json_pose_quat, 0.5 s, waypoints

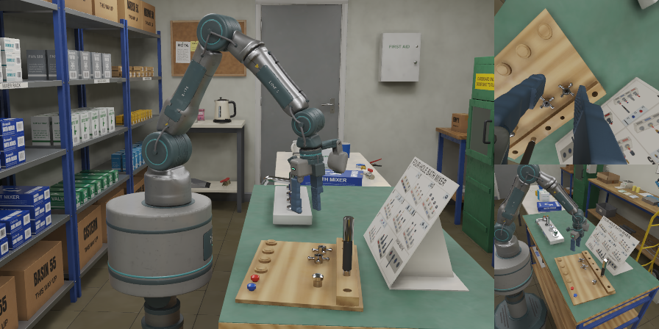R 498 -156 140, 10 7 -99, 87 49 12, 52. Base. Camera 395 -1672 528, -6 98 -17, 100 6 0
{"arm": {"position": [0.498, -0.156, 0.140], "rotation": [0.027, 0.504, 0.862, 0.054], "gripper": 0.052}, "base": [0.000, 0.000, 0.000]}

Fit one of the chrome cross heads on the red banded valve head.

{"arm": {"position": [0.509, -0.269, 0.095], "rotation": [0.018, 0.427, 0.903, 0.037]}, "base": [0.000, 0.000, -0.001]}
